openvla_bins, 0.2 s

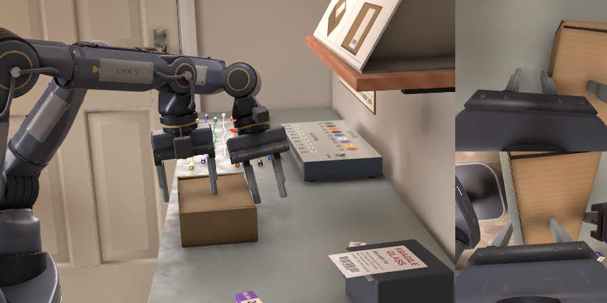R -71 75 1306, 12 95 27, 99 -14 5, 80. L 80 82 1323, 23 97 -7, -97 23 -9, 40. Base. Camera 483, -5 -96 -26

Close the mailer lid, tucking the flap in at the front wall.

127 128 128 128 128 128 185 128 128 128 128 128 128 92 128 128 128
